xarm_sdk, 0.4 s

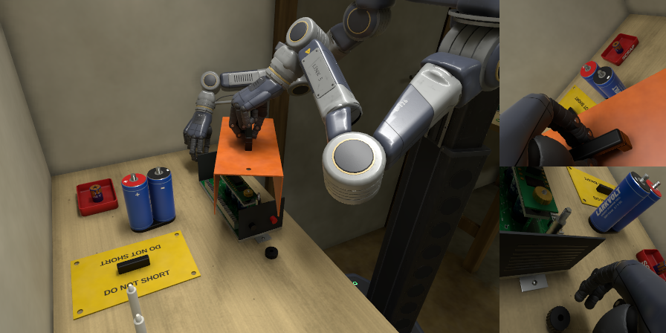R 548 -278 57, 1 -1 -100, 46 89 0, 44, tips 15 18 124, 23 76 125, 6 76 125, -10 40 66, -22 39 59. L 446 27 273, 0 0 -100, -100 0 0, 6, tips 15 -35 125, 25 -55 127, 7 -56 125, -10 -42 57, -21 -41 52. Base. Camera 566 731 611, -15 -84 -51, -99 16 3
right.set_servo_cartesian([548.1, -278.4, 56.6, -179.8, 0.5, 152.4])
right.set_gripper_position(387)
right.move_thumb(14.8, 17.6, 124.4)
right.move_index(23.4, 76.5, 125.4)
right.move_middle(6.0, 76.2, 125.3)
right.move_ring(-9.7, 40.2, 65.8)
right.move_little(-21.5, 39.3, 59.4)
left.set_servo_cartesian([446.1, 27.3, 273.2, -180.0, 0.0, -90.0])
left.set_gripper_position(51)
left.move_thumb(15.0, -34.9, 124.8)
left.move_index(24.7, -55.4, 126.5)
left.move_middle(6.5, -56.0, 125.1)
left.move_ring(-10.0, -42.2, 57.4)
left.move_little(-21.3, -40.9, 52.1)
base.move(0.0, 0.0, 0.0)

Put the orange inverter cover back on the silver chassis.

right.set_servo_cartesian([547.6, -278.9, 56.6, -179.8, 0.6, 152.4])
right.set_gripper_position(388)
right.move_thumb(14.9, 17.4, 124.5)
right.move_middle(6.0, 76.3, 125.3)
right.move_ring(-9.8, 40.1, 65.4)
right.move_little(-21.2, 39.3, 58.9)
left.set_servo_cartesian([456.1, -41.5, 276.2, -179.8, -0.1, -73.5])
left.set_gripper_position(0)
left.move_thumb(17.0, -43.7, 122.7)
left.move_index(23.0, -49.1, 124.4)
left.move_middle(6.0, -53.5, 124.3)
left.move_ring(-10.1, -42.4, 57.3)
left.move_little(-20.9, -40.9, 52.0)
base.move(-0.1, 0.0, 0.0)
